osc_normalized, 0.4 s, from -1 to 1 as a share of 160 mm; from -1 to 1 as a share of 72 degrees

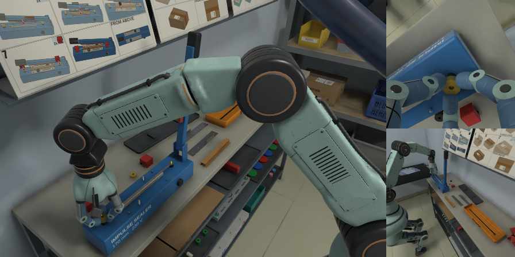R 476 254 928, 0 -1 -100, 91 42 0, 14, tips 0 -14 146, 14 7 146, -13 7 146. Base. Camera 51 498 1489, 47 -68 -57, -82 -58 1

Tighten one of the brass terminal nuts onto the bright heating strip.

[-0.004, 0.002, -0.001, 0.001, -0.002, -0.651, 0.99, 0.000, 0.000, 0.000, 0.000, 0.000, 0.000, 0.000, 0.000, 0.000, 0.000, 0.000, 0.000]
